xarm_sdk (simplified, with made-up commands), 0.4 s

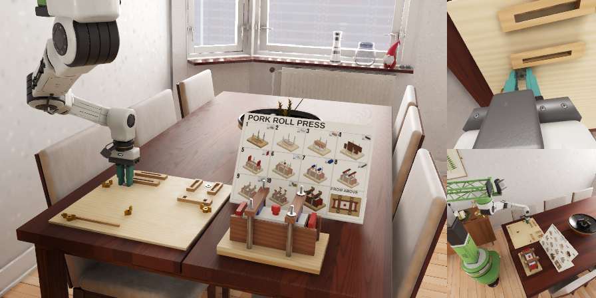R 729 337 20, 0 0 -100, 28 -96 0, 21. Base. Camera -343 -820 694, 77 54 -33, 58 -82 2
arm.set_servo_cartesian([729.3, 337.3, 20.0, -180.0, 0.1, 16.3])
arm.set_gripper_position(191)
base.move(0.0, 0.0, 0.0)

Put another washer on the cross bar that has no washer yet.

arm.set_servo_cartesian([729.4, 337.5, 31.6, -180.0, 0.0, 16.4])
arm.set_gripper_position(0)
